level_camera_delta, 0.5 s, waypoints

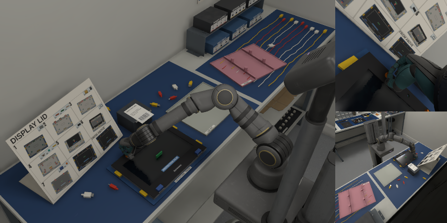R -168 1140 960, -1 100 0, -75 -1 66, 0, tips 14 34 90, 16 43 91, 6 37 62. Base. Camera 1169, 0 68 73, 100 0 0

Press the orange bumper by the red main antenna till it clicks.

R501510500500500499501t501504498i501495497m500500497 B501500500
